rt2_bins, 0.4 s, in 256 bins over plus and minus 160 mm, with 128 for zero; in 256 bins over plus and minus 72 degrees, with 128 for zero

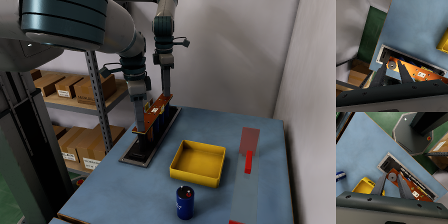R 448 -50 121, 0 0 -100, -43 90 0, 40. L 476 206 120, 0 0 -100, 41 -91 0, 40. Base. Camera 699 -665 557, -21 83 -52, 97 22 -3

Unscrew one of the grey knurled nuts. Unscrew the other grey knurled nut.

0 128 128 128 128 127 42 175 128 128 128 128 127 42 175 128 128 128
